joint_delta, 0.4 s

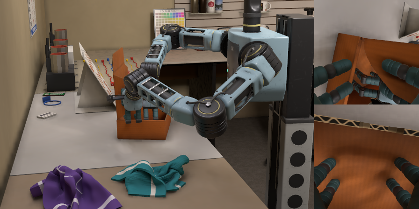R joints 97 34 -111 110 89 -71 -14, 414 -91 16, 1 1 -100, 0 100 1, 86, tips 19 -53 130, 19 49 131, -19 40 130, -19 -52 131. L joints 52 40 -54 104 -93 62 -30, 495 23 110, 15 -72 -67, 13 -66 74, 36, tips 19 26 111, 19 -26 111, -19 -27 111, -19 26 111. Torso joints 647. Base. Camera 457 1659 575, -4 -96 -26, -100 4 -2

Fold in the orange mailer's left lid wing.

R491488494486498502495498t500503501i500501500m500510501r500502500 L529446479440443484562505t500507504i500501500m500502500r500499500 T499 B500500500
